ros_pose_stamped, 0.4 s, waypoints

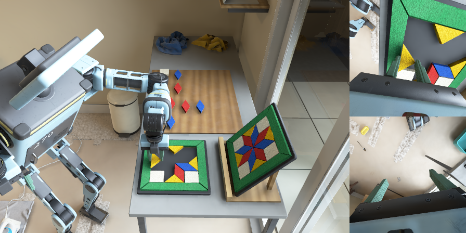R 332 -317 251, 0 0 -100, 20 98 0, 110. L 513 163 50, 0 0 -100, 87 49 0, 38. Base. Camera 977 -474 988, -38 64 -67, 86 51 0
right_pose: {position: {x: 0.3322, y: -0.3175, z: 0.2509}, orientation: {x: -0.100, y: -0.995, z: -0.002, w: 0.000}}
right_gripper: {position: 0.1100}
left_pose: {position: {x: 0.5132, y: 0.1629, z: 0.0501}, orientation: {x: -0.504, y: -0.864, z: -0.001, w: 0.002}}
left_gripper: {position: 0.0384}
base: {forward: 0.0000, left: 0.0000, turn_left: 0.000}

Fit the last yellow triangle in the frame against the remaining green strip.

right_pose: {position: {x: 0.3320, y: -0.3172, z: 0.2510}, orientation: {x: -0.100, y: -0.995, z: -0.002, w: 0.000}}
left_pose: {position: {x: 0.5141, y: 0.1607, z: 0.0477}, orientation: {x: -0.504, y: -0.864, z: -0.001, w: 0.001}}
left_gripper: {position: 0.0324}
base: {forward: 0.0001, left: 0.0002, turn_left: 0.000}
